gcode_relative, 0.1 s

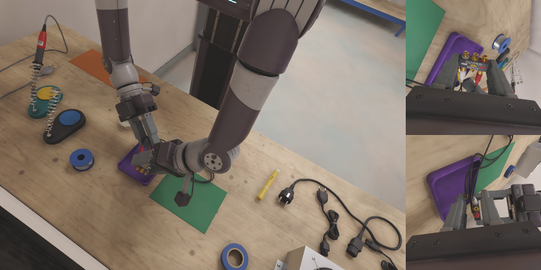R 471 65 59, 36 72 -59, -30 69 66, 28. L 532 101 59, 18 -70 -70, 39 -60 70, 50. Camera 749 288 588, -58 -17 -79, -50 85 18

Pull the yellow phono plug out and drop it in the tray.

T1 G91 G1 X-2.2 Y-3.8 Z3.0
T2 G91 G1 X0.0 Y0.0 Z0.0 A0.0 B0.0 C0.0 S40.0
